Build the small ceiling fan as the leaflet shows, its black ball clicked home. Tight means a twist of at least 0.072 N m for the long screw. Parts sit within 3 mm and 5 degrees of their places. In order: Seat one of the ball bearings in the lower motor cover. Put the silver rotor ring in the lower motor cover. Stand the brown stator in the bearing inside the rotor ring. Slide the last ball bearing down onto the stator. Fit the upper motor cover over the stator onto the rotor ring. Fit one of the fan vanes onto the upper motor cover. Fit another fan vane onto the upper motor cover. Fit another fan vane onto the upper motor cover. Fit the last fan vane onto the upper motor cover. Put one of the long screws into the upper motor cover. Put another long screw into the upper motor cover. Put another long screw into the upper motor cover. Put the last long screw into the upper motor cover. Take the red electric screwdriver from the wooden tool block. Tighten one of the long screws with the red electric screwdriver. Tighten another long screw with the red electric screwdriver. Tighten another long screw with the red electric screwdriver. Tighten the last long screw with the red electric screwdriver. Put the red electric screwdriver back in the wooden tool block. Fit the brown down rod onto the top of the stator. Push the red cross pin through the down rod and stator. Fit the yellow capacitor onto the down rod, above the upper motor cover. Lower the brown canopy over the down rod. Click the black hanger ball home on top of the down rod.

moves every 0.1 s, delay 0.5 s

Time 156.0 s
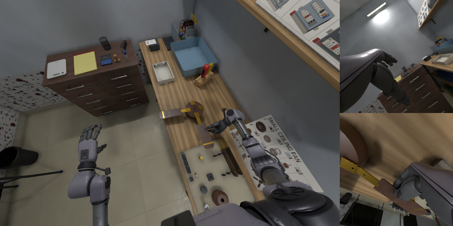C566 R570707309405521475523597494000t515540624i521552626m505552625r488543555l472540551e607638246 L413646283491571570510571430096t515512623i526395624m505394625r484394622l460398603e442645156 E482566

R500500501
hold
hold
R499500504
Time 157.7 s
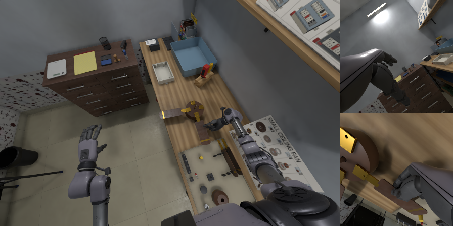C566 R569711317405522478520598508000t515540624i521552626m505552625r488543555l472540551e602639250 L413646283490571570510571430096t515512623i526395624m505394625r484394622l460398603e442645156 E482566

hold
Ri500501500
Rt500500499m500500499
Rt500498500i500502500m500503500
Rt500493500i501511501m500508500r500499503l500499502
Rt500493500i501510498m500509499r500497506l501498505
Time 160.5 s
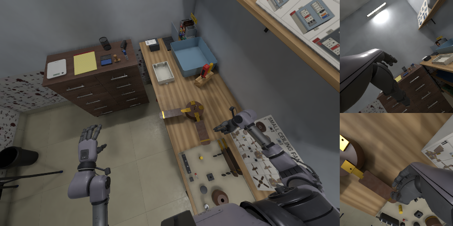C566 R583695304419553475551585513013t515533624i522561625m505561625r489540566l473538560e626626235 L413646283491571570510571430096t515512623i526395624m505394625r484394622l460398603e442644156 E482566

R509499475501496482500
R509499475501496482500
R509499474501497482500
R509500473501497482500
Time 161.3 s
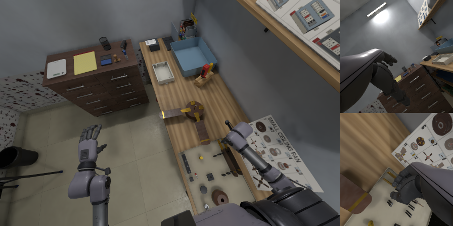C566 R594695282460588473586546522013t515533624i522561625m505561625r489540566l473538560e623629215 L413646283491571570510571430096t515512623i526395624m505394625r484394622l460398603e442645156 E482566

R508515475501497483500
R505520483501498489500
R502521492500499494500
R501514497
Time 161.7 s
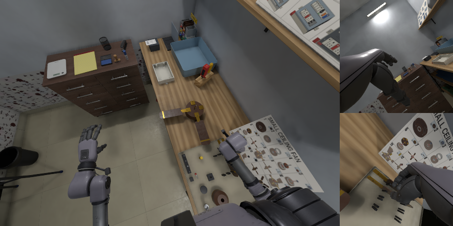C566 R599695271486595474594521527013t515533624i522561625m505561625r489540566l473538560e608637200 L413646283490571570510571430096t515512623i526395624m505394625r484394622l460398603e442645156 E482566

hold
hold
hold
R500508501501500500500
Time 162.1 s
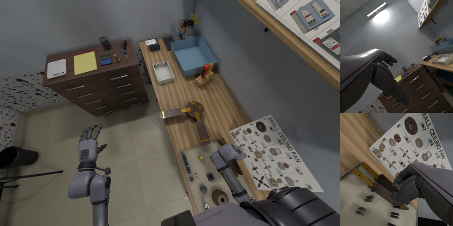C566 R603701263506597475595502530013t515533624i522561625m505561625r489540566l473538560e593639188 L413646283490571570510571430096t515512623i526395624m505394625r484394622l460398603e442645156 E482566

R500516501501499499500
R499518500
R499515500
R500509500
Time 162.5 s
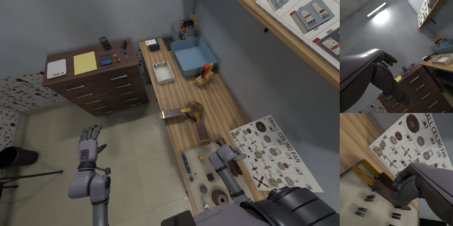C566 R603704262507597475595501530013t515533624i522561625m505561625r489540566l473538560e590640188 L413646283491571570510571430096t515512623i526395624m505394625r484394622l460398603e442645156 E482566

hold
R501501500m500501501
hold
Ri500499500m500501501
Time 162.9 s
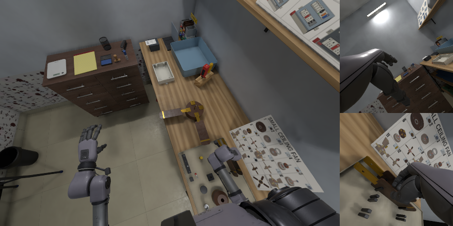C566 R602710262508597476595500531013t515533624i522561625m505561625r489540566l473538560e588641188 L413646283490571570510571430096t515512623i526395624m505394625r484394622l460398603e442645156 E482566

Rt500503501i500495500m500497501
Rm500496500
Rt500504500i500495500m500495500
Rt500506500i500495500m500495500
Rt500506500i500495500m500495500
Rt500505500i500495500m500500499
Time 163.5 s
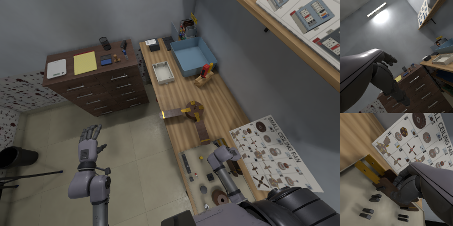C566 R603711262508597476595499531012t515533624i522561625m505559625r489540566l473538560e588642189 L413646283491571570510571430096t515512623i526395624m505394625r484394622l460398603e442645156 E482566

Rt501508497i500496498m500496497
Rt503523490i499489495m500489494r500500498l500500498
Rt505535480i499482490m500482490r500500497
Rt506537478i498480490m500481489l500500497
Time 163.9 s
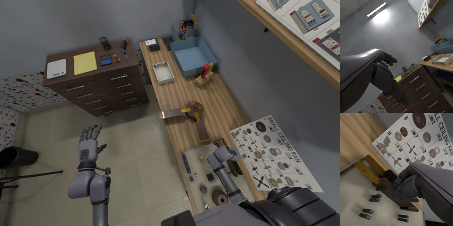C566 R603711262508597476595499531002t515538625i521555626m505554626r489540566l473538560e588642189 L413646283491571570510571430096t515512623i526395624m505394625r484394622l460398603e442645156 E482566

R500498500i498480490m500481489r500500497
R500488500r500500497l500500498
R500476500l500500498
R500465500r500500497l500500498
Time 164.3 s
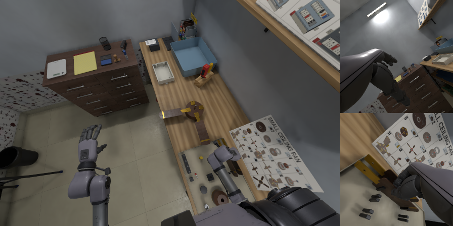C566 R603711262508597476595500531000t515540624i521553625m505553625r489540565l473538559e588641189 L413646283491571570510571430096t515512623i526395624m505394625r484394622l460398603e442645156 E482566

R499459500
R499453501r500501497l500501498
R500452503499499500500
R498460510497493500500
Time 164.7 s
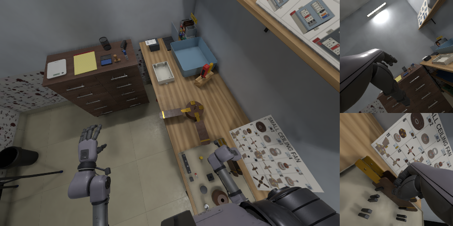C566 R603708262508597476595499531000t515541624i521553625m505553625r489540561l473538556e588641188 L413646283491571570510571430096t515512623i526395624m505394625r484394622l460398603e442645156 E482566

R496472517496486500500i498479490r500501499l500501498
R494484523495483500500
R494495523495482500500
R493499523495482500500t506535480i498478489r500501499l500501499
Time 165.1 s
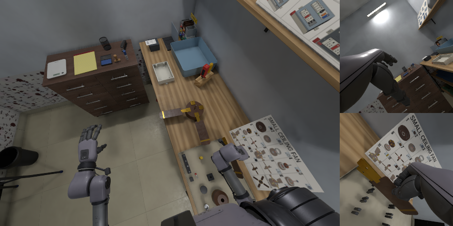C566 R602689263508597476595500531000t515542624i521553625m505552625r488541558l473538554e593639187 L413646283491571570510571430096t515512623i526395624m505394625r484394622l460398603e442644156 E482566

R493500523495482500500
R494500523496482499500
R494500523496482499500
R493501523496482499500
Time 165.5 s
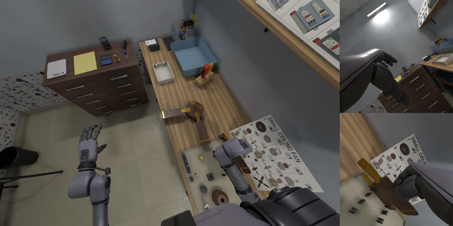C566 R601679270513595473587502550000t515542624i521553625m505553625r488542557l472539552e596640192 L413646283490571570510571430096t515512623i526395624m505394625r484394622l460398603e442645156 E482566

R493501523496482498500
R494500523496482497500
R494500523495482497500
R493500523495483497500
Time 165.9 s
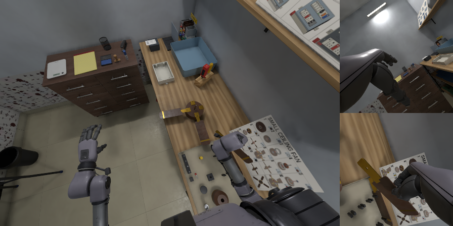C566 R599679280522593471570506571000t515541624i521553625m505552625r488543556l472540551e594643198 L413646283490571570510571430096t515512623i526395624m505394625r484394622l460398603e442645156 E482566

R493500522496483496500
R493500522496483496500
R493500522496482496500
R493500522496483495500
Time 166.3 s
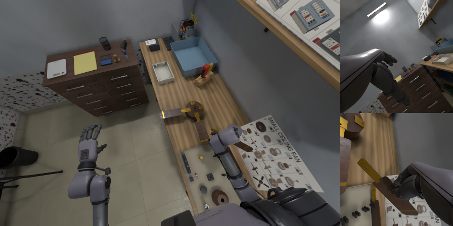C566 R596679290533590472549510587000t515541624i521553625m505552625r488543556l472540551e591646205 L413646283490571570510571430096t515512623i526395624m505394625r484394622l460398603e442645156 E482566

R493501522496483494500
R493501522496483494500
R494500521496483494500
R494500521496483494500
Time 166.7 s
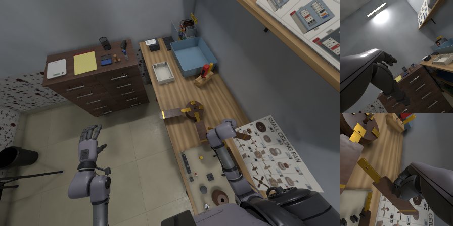C566 R594679300545586475525514596000t515541624i521553625m505552625r488543556l472540551e586649212 L413646283490571570510571430096t515512623i526395624m505394625r484394622l460398603e442645156 E482566

R494500520496485494500
R496500513497490496500
hold
hold
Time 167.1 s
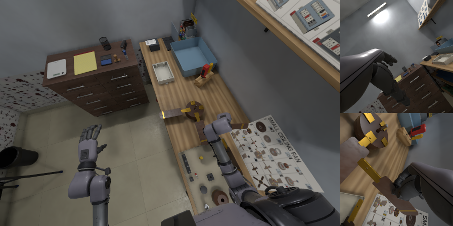C566 R591679310558580483502520598000t515541624i521553625m505552625r488543556l472540551e582651217 L413646283490571570510571430096t515512623i526395624m505394625r484394622l460398603e442645156 E482566

hold
R497500509499493497500
R495500518497486494500
R493500521496484492500
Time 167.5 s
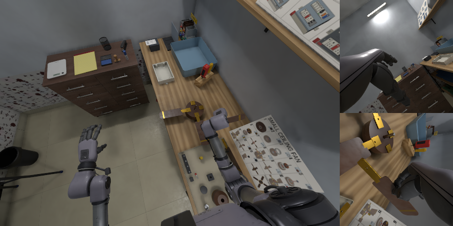C566 R590679317566575490485525596000t515541624i521553625m505552625r488543556l472540551e578652223 L413646283490571570510571430096t515512623i526395624m505394625r484394622l460398603e442645156 E482566

R493500521496484491500
R494501520496484491500
R495501520496484491500
R495501520496485491500
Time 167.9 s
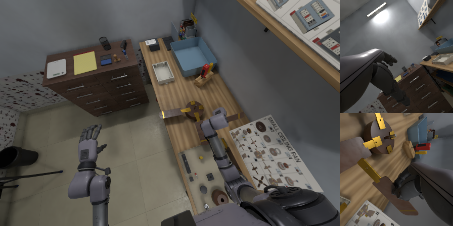C566 R589679320568573494480527594000t515541624i521553625m505552625r488543556l472540551e578652223 L413646283490571570510571430096t515512623i526395624m505394625r484394622l460398603e442644156 E482566

R494501520496485491500
R494500519496484491500
R495501519496484491500
R495501519497485490500
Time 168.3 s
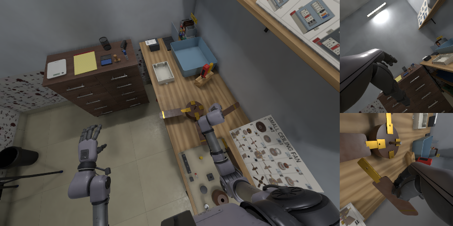C566 R587679329577563507462537585000t515541624i521553625m505552625r488543556l472540551e574652229 L413646283490571570510571430096t515512623i526395624m505394625r484394622l460398603e442645156 E482566

R495501519497485490500
R495501519496485490500
R496501519496485489500
R495500519497486489500
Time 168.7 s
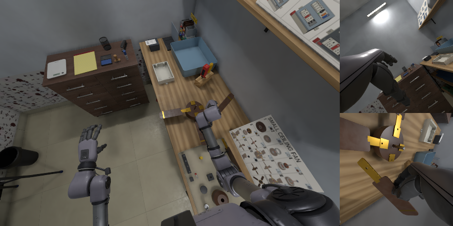C566 R584679338582553522449548572000t515541624i521553625m505552625r488543556l472540551e571652234 L413646283490571570510571430096t515512623i526395624m505394625r484394622l460398603e442645156 E482566

R495501518497486490500i498477488
R495501518496486489500
R496501519496486489500
R496500519497486489500
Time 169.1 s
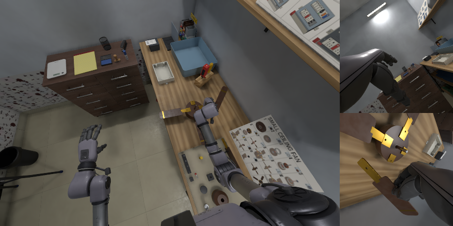C566 R582679347582542538443560556000t515542624i521553625m505552625r488543556l472540551e568652239 L413646283490571570510571430096t515512623i526395624m505394625r484394622l460398603e442645156 E482566

R497500519497485488500
R496501518497486488500
R496501519497486488500
R496501518497486489500
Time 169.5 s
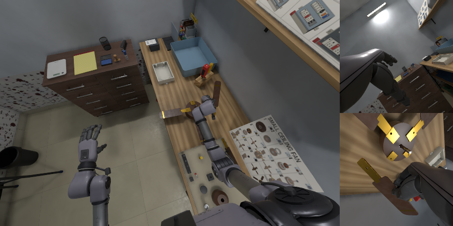C566 R580679356579531553444573541000t515541624i521553625m505552625r488543556l472540551e566651244 L413646283490571570510571430096t515512623i526395624m505394625r484394622l460398603e442645156 E482566

R497500519496486488500
R497500518497487488500
R497500517497487489500
R498501513497490491500
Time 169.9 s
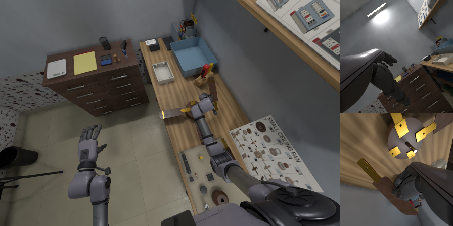C566 R578679365571520568451583526000t515541624i521553625m505552625r488543556l472540551e564649249 L413646283490571570510571430096t515512623i526395624m505394625r484394622l460398603e442645156 E482566

R498500510498493494500
R499500505499496497500
hold
hold
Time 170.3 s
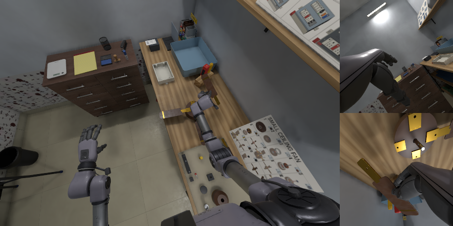C566 R576679373558513580463592512000t515541624i521553625m505552625r488543556l472540551e563647255 L413646283490571570510571430096t515512623i526395624m505394625r484394622l460398603e442645156 E482566

hold
hold
B502503498
B507509494
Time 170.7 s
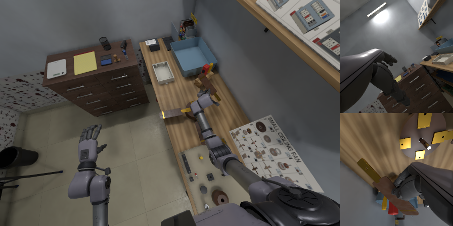C566 R576679377552511585470595507000t515541624i521553625m505552625r488543556l472540551e563646258 L413646283490571570510571430096t515512623i526395624m505394625r484394622l460398603e442645156 E482566

B512515490
B516521486
B521527482
B525531479
B529537475
B532541472
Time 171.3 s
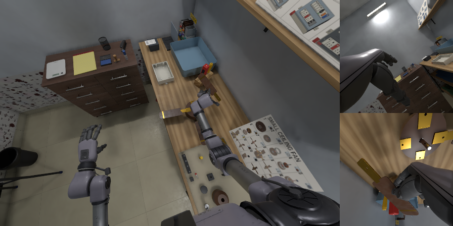C566 R576679377552511585470595507000t515541624i521553625m505552625r488543556l472540551e562646258 L412646283491571570510571430096t515512623i526395624m505394625r484394622l460398603e441644157 E482566

B535544470
B538547467
B541550465
B544554463
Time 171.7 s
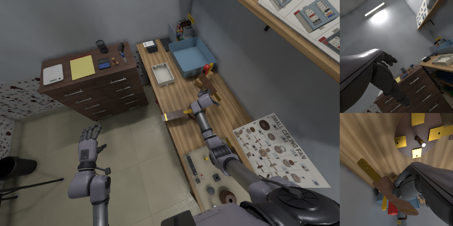C566 R572678383551511586469595506000t515541624i521553625m505552625r488543556l472540551e561645264 L410645288490571570510571430096t515512623i526395624m505394625r484394622l460398603e441644162 E482566

B544555463
B546557461
B545555462
R501499501 B545555462
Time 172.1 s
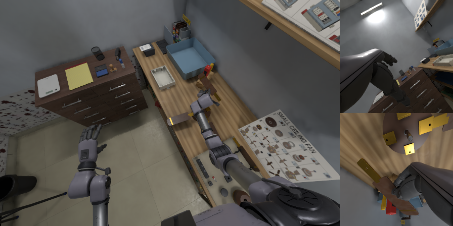C566 R573679376552511584469595507000t515541624i521553625m505552625r488543556l472540551e559646257 L409646285491571570509571430096t515512623i526395624m505394625r484394622l460398603e437645158 E482566

B543553463
Rt507534481m500482490 B542552464
B541551465
B538548468
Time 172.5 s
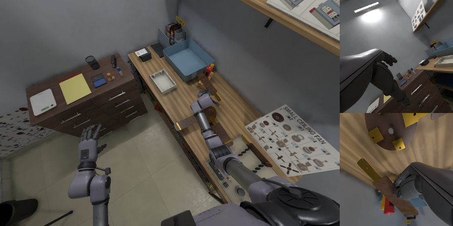C565 R576676382553511584469595507000t515541624i521553625m505552625r488543556l472540551e562643263 L412643291492571570508571430096t515512623i526395624m505394625r484394622l460398603e439642164 E482566

B535544470
B531539473
Ri498476487 B528535476
B524530480
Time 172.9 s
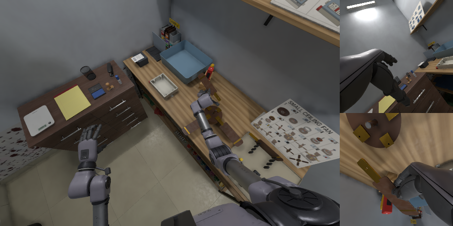C566 R575679376553511584469595507000t515541624i521553625m505552625r488543556l472540551e561646258 L411646284491571570509571430096t515512623i526395624m505394625r484394622l460398603e438644158 E482566

B520526482
B515519487
B510513491
B506507495
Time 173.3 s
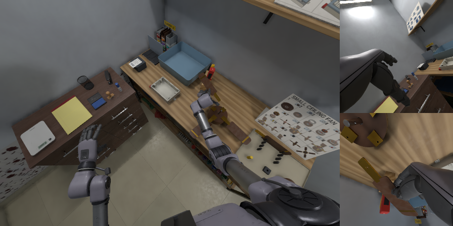C566 R575683374552511585469595507000t516541624i521553625m505552625r488543556l472540551e561650255 L411650281491571570509571430096t515512623i526395624m505394625r484394622l460398603e440648155 E482566

hold
hold
hold
hold
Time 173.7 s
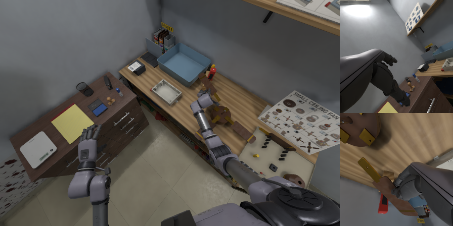C566 R572677378552511584469595507000t516541624i521553625m505552625r488543556l472540551e558644259 L408644286491571570509571430096t515512623i526395624m505394625r484394622l460398603e436643159 E482566

hold
R498508499
R496517498
R494526497
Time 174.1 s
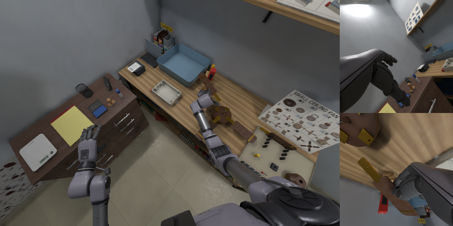C566 R575679377552511585469595507000t516541624i521553625m505552625r488543556l472540551e562646258 L412646285491571570509571430096t515512623i526395624m505394625r484394622l460398603e440644158 E482566

R493533497500499500500
R492534497
R492533497t505534481
R493526498
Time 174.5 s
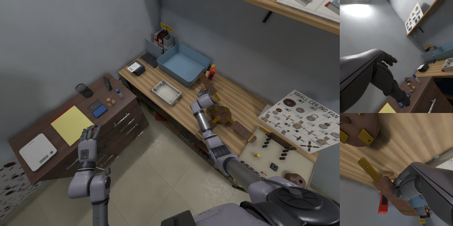C566 R575680377552511585469595507000t516541624i521553625m505552625r488543556l472540551e561646258 L412646285491571570509571430096t515512623i526395624m505394625r484394622l460398603e440644158 E482566

R496518498
R498509499
R500503500
hold
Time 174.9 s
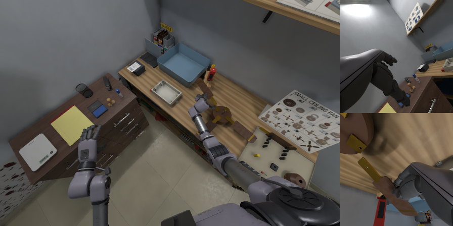C566 R572693376552511585470595507000t516541624i521553625m505552625r488543556l472540551e559646259 L412646285491571570509571430096t515512623i526395624m505394625r484394622l460398603e440644158 E482566

hold
hold
hold
R502501498499497499500
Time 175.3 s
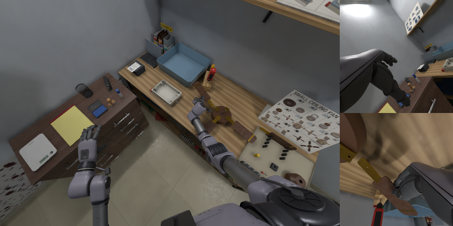C566 R570701375552511585470595507000t515541624i521553625m505552625r488543556l472540551e557645261 L412646285491571570509571430096t515512623i526395624m505394625r484394622l460398603e440644158 E482566

R504502496498495498500
R505502496498496498500
R503500497
R502500497
R502500497
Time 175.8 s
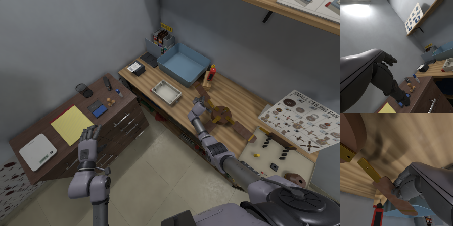C566 R570701376552511585469595507000t515541624i521553625m505552625r488543556l472540551e557645261 L412646285491571570509571430096t515512623i526395624m505394625r484394622l460398603e440644158 E482566

R502500498
hold
R501499500
hold
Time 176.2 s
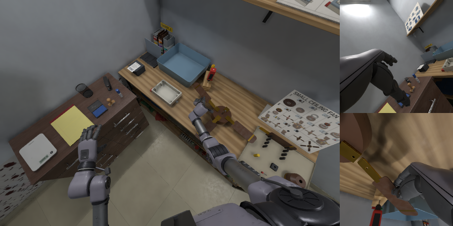C566 R572702374547512587471596503000t515541624i521553625m505552625r488543556l472540551e559646259 L412646285491571570509571430096t515512623i526395624m505394625r484394622l460398603e440644158 E482566

R500500500499500499500
R499502501497500497500
R498506502494500495500
R497509503492500493500
R498511502492500492500
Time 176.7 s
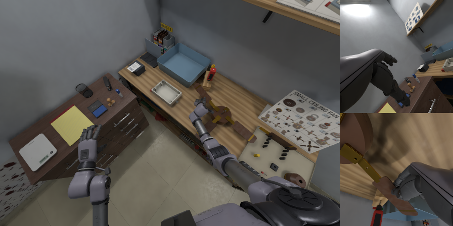C566 R572702373547512587471596503000t515541624i521553625m505552625r488543556l472540551e560646258 L412646285491571570509571430096t515512623i526395624m505394625r484394622l460398603e440644158 E482566

R499511501492500493500
R500511500492500493500
R499509501493500493500
R499507500495500495500
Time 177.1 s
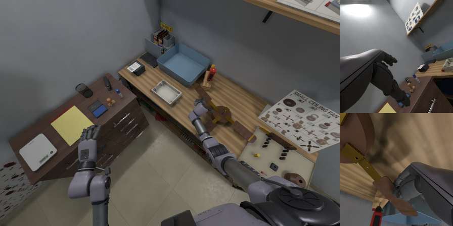C566 R572704374548514587475597498000t515541624i521553625m505552625r488543556l472540551e558645260 L412646285491571570509571430096t515512623i526395624m505394625r484394622l460398603e440644158 E482566

R500505499496500497500
hold
hold
hold
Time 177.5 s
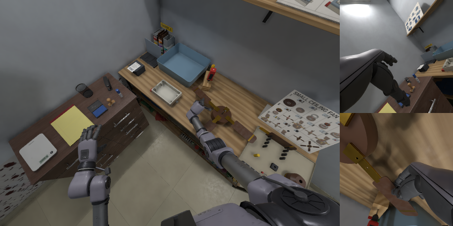C566 R572708374550519585486598486000t515541624i521553625m505552625r488543556l472540551e554641267 L412646285491571570509571430096t515512623i526395624m505394625r484394622l460398603e440644158 E482566

hold
hold
R503500497
R506500494
